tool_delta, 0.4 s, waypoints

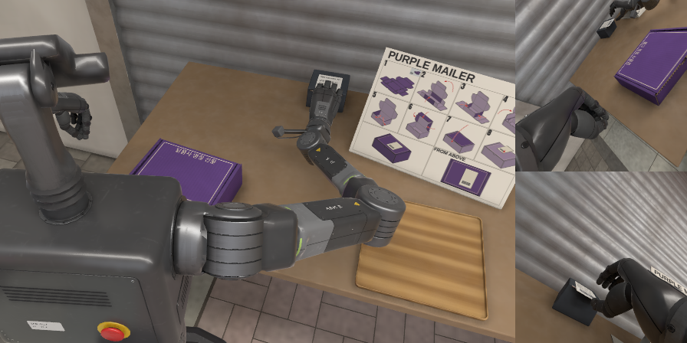R 190 764 993, 22 52 83, 14 -86 50, 28, tips 15 26 124, 21 69 126, 4 69 125, -13 69 122, -28 71 109. L -426 704 770, 0 100 0, -69 0 -72, 0, tips 14 -42 123, 21 -51 126, 4 -49 125, -13 -51 122, -28 -53 109. Base. Camera 1651, 0 74 68, 100 -1 0

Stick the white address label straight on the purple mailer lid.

R498482527498499500500t500500499i500499499m500500500l500500500 L500500500500500500500t501497500i499503499m501500500r500499500l500500500 B500500500
